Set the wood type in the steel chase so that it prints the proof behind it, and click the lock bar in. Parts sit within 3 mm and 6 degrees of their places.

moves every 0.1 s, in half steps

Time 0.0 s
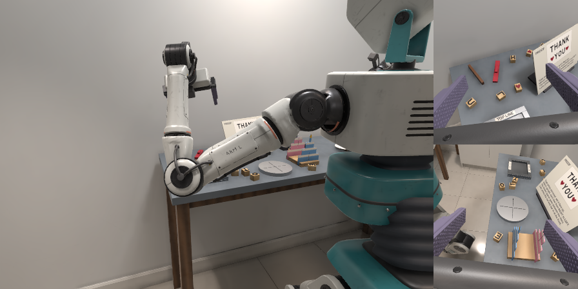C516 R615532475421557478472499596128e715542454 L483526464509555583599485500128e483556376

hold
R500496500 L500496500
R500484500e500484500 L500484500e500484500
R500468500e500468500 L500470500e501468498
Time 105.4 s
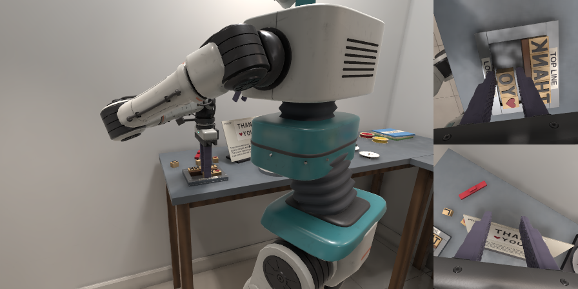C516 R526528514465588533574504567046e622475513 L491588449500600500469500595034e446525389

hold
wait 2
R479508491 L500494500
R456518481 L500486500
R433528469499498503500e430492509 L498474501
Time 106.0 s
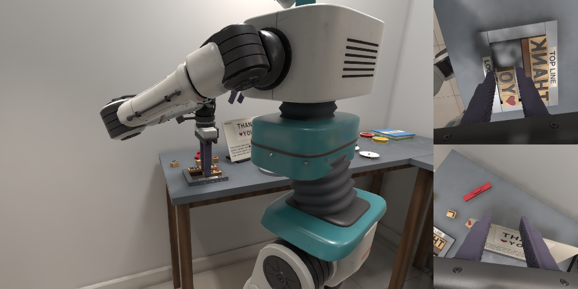C516 R520531511465588533574504567046e616475514 L491586449500600500469500595034e446525389

R415534461497498508500 L498464501502502499512
R404540455493498509500 L492456501513518505500
R398542451490496513500 L480452504525538514500
R395542450488494513500e417524497 L461450501532554521500
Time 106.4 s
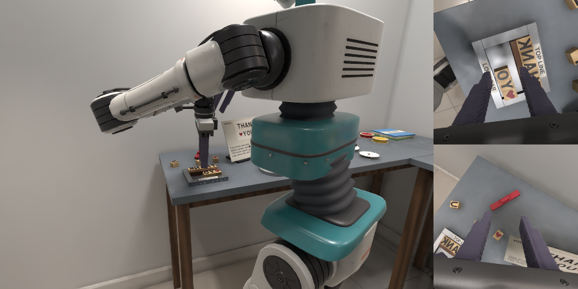C516 R499540501458587527572513568046e597477515 L488576449494599514489486598046e443520386

R395542450488496513500e415526492 L446452494533564528500
R393542451492496512500e412530486 L435460488524568533500
R395544450495496509500e406528476 L429470486515570537500
R399546455500500504500 L426476483505572539500
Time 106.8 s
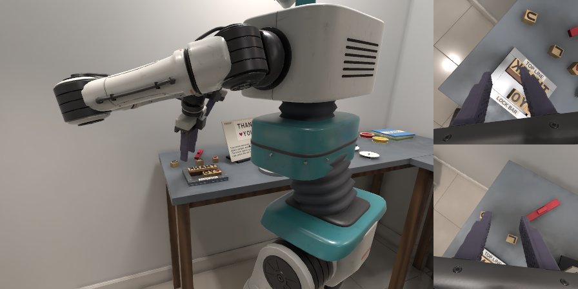C516 R476549490452585521569521569046e577482511 L473568447483592536544474586046e436511368

R403550458504502500500 L424480479496572543500
R414564464512504497500 L426482478487572542500
R428578473519504492500 L428482478480570541500
R452580483521506489500 L427484476475570540500e500462452
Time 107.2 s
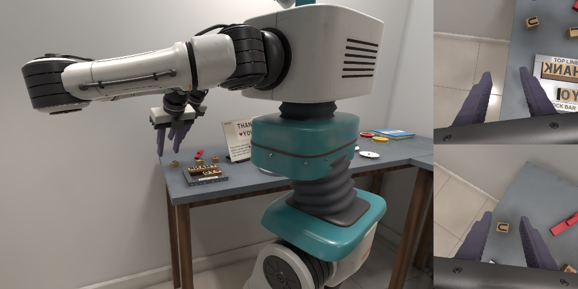C516 R458564483457585531572511568046e554490499 L457563442475589538586503550046e435504353

R474574494520506490500 L427484474470570538500e500466459
R489558500517504493500 L425484475468570537500e502470469
R499540503511504495500 L424484473467570535500
R502518504506502498500 L422482474467570535500
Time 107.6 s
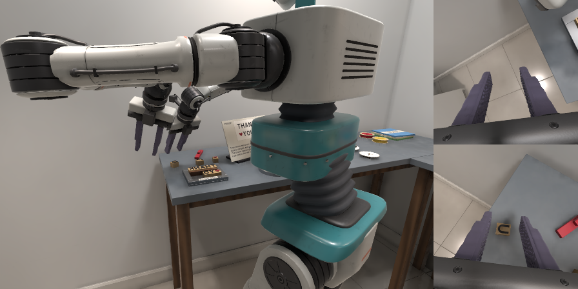C516 R456576482463583541575500566046e544497489 L440560436469590532594534496046e435497345

L422482474468568533500
L430484477473558528500
L440486481479548524500
L456488488488536518500
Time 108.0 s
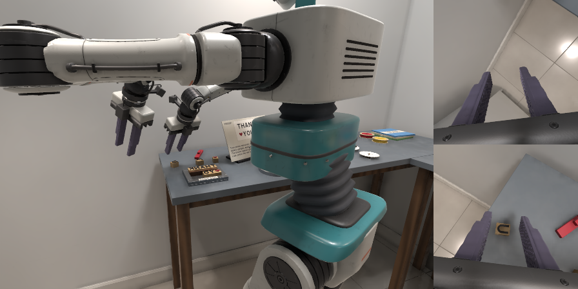C516 R456576482463583541575500567046e544497489 L426556431464588529575547453046e437495338

L473492492493524514500
L485496495
hold
L500500500500500500500
hold
R500502500
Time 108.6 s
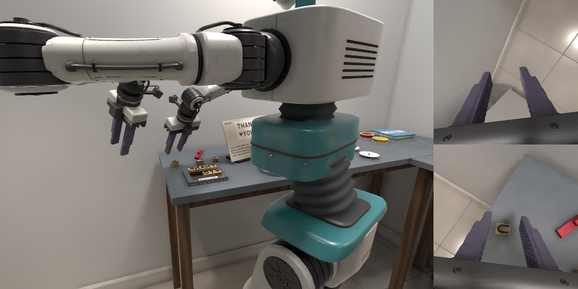C516 R456576482463583541575500567046e544497489 L423556430462587530569549446046e438494335

R500516500
R497530499
R497536499
R499538498503500501500
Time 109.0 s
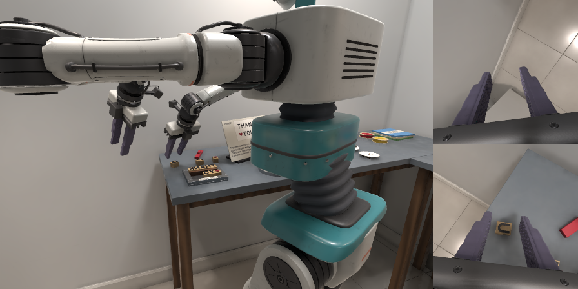C516 R456581483463583542575500566046e543500488 L423556430462587530569549446046e438494335

R501536497
R500528500
R499518503
R500510500e502498499
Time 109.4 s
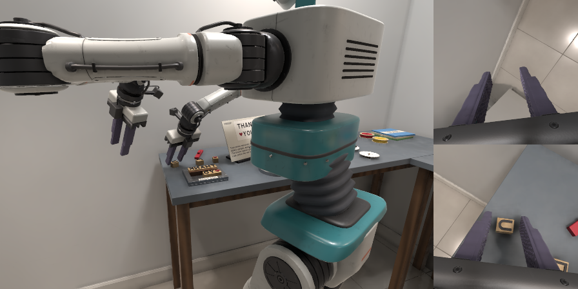C516 R456587482463583542575499566046e543504486 L423556430462587530569549446046e438494335

hold
R500500500
hold
R500500500500500500476
hold
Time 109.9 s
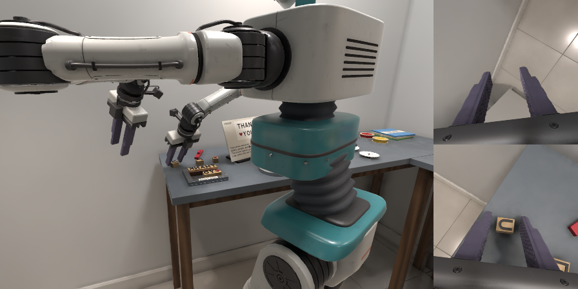C516 R456588482463583542575500567046e542504486 L423556430462587530569549446046e438494335

hold
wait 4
R500500500500500500493
hold
hold
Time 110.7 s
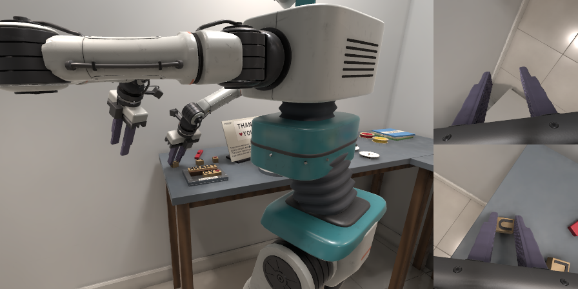C516 R456588482463583542575500567027e542504486 L423556430462587530569549446046e438494335

R500490500500500500504
R500478500
R500468500
R500460500497498499500
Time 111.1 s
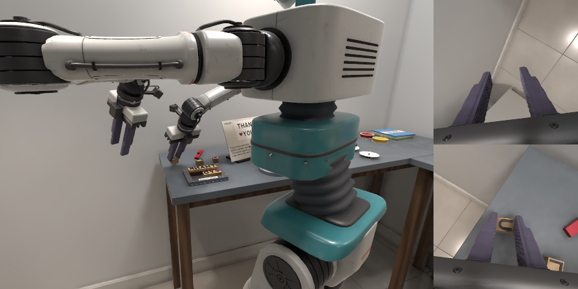C516 R456583482462583542574500567027e543501487 L423556430462587530569549446046e438494335

R501454493491486499500
R506450482487470501500
R522456465488458503500
R537464448490450502500
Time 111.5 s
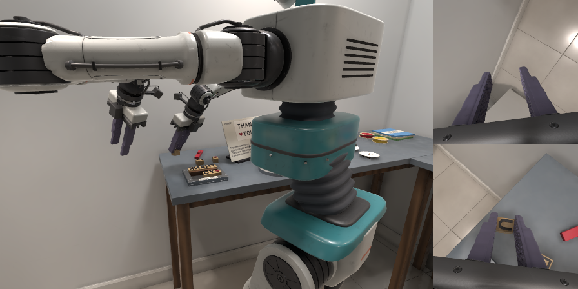C516 R459573477453585525556506583027e550495496 L423556430462587530569549446046e438494335

R548480437499446498500e549472540
R555494434507444495500e531474524
R559502433512444493500e524478516
R560502435513444495500e521478513
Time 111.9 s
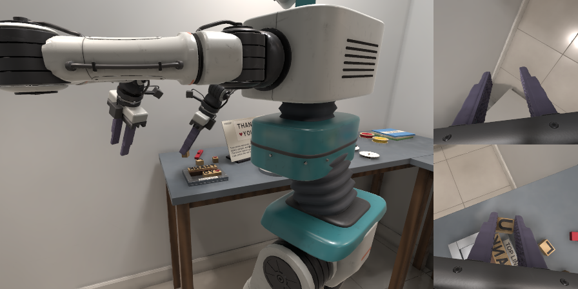C516 R471571462449585509516499599027e559489503 L423556430462587530569549446046e438494335

R559506433509446496500
R555506434504448500500
R546518444499454503500
R533526459493462505500
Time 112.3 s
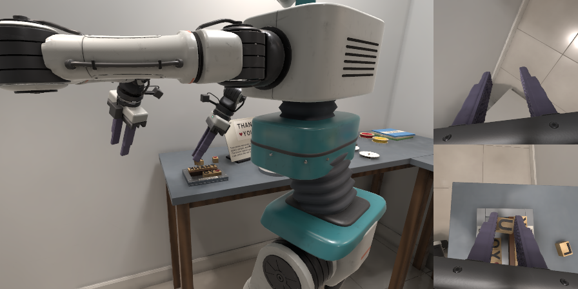C516 R482573449447585491479497598027e564488506 L423556430462587530569549446046e438494335

R518528475492474506500
R506522489493484505500e517514510
R501512497497492503500e505504502
R499504498
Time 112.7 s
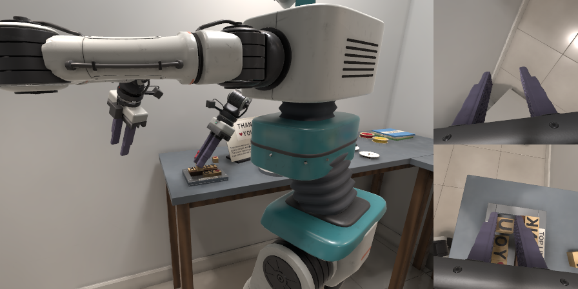C516 R484577447446582482469500595027e568492508 L423556430462587530569549446046e438494335

hold
hold
R499512498499500498500
R499524498
R499530498
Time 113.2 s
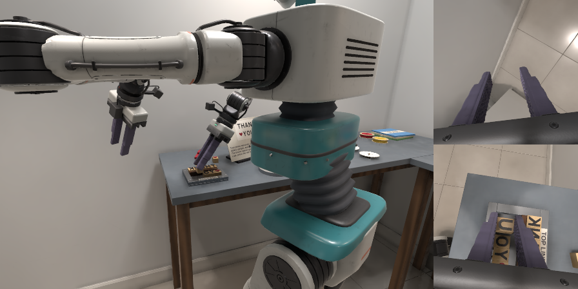C516 R484580446447583482468500595027e567493508 L423556430462587530569549446046e438494335

R500530500
R500526500
R501518502
R503510503
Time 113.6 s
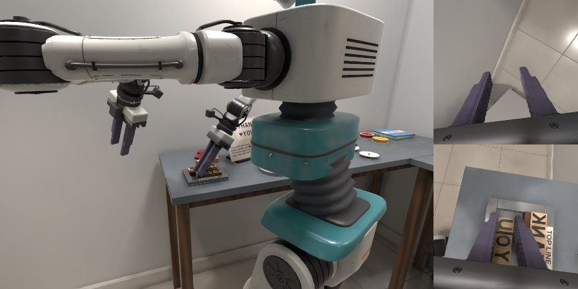C516 R484586446447583482468500595027e567498508 L423556430462587530569549446046e438494335

R505506502
R504502500
R503500501500500500510
R501500502500500500507
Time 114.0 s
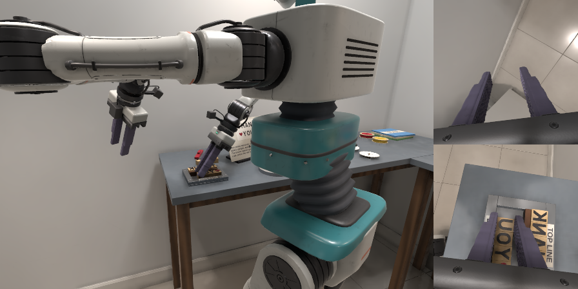C516 R485586446447583482469500595027e568499508 L423556430462587530569549446046e438494335

hold
R500500500
hold
hold
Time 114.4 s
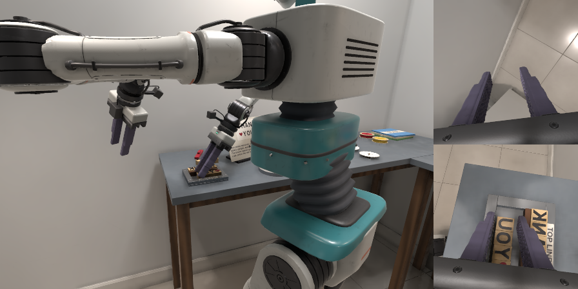C516 R485586447447583482469500595037e568499508 L423556430462587530569549446046e438494335

hold
hold
hold
R500494500
R500484500e498480501
